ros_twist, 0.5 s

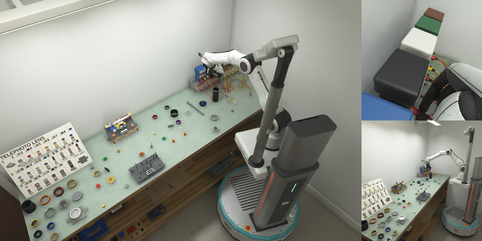R 786 148 927, 21 22 -95, 32 -94 -14, 0, tips 25 55 154, 26 80 156, 9 64 89, -14 61 79, -31 60 72. Base. Camera -741 688 2110, 69 -11 -72, -23 -97 -7

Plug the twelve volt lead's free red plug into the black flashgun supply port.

twist: {linear: {x: 0.009, y: 0.005, z: 0.000}, angular: {x: 0.00, y: 0.00, z: 0.00}}
gripper: {position: 0.000}
thumb: {thumb_x: 0.001, thumb_y: -0.004, thumb_z: 0.002}
index: {index_x: 0.000, index_y: 0.001, index_z: 0.002}
middle: {middle_x: 0.000, middle_y: 0.000, middle_z: -0.002}
ring: {ring_x: 0.000, ring_y: 0.000, ring_z: 0.000}
little: {little_x: 0.000, little_y: 0.000, little_z: 0.000}
cmd_vel: {linear: {x: 0.000, y: 0.000}, angular: {z: 0.000}}
